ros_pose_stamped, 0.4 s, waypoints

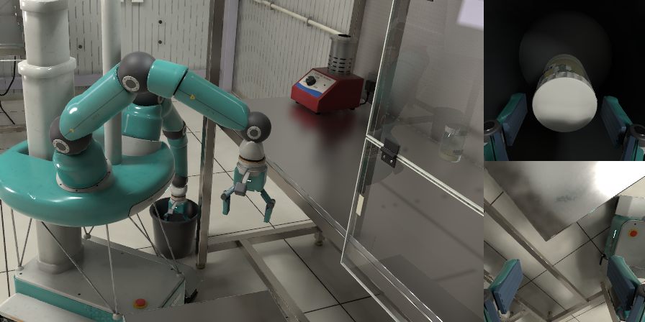R 568 -200 726, 0 0 -100, -99 -14 0, 90. L 20 541 106, 0 -4 -100, -99 -10 0, 80. Camera 911 -1287 1414, -29 86 -43, 93 36 9
right_pose: {position: {x: 0.5684, y: -0.2004, z: 0.7265}, orientation: {x: -0.756, y: 0.655, z: -0.002, w: 0.001}}
right_gripper: {position: 0.0899}
left_pose: {position: {x: 0.0196, y: 0.5407, z: 0.1060}, orientation: {x: 0.742, y: -0.670, z: 0.013, w: 0.014}}
left_gripper: {position: 0.0803}

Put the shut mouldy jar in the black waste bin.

left_pose: {position: {x: 0.0183, y: 0.5518, z: 0.2129}, orientation: {x: 0.741, y: -0.668, z: 0.052, w: 0.046}}
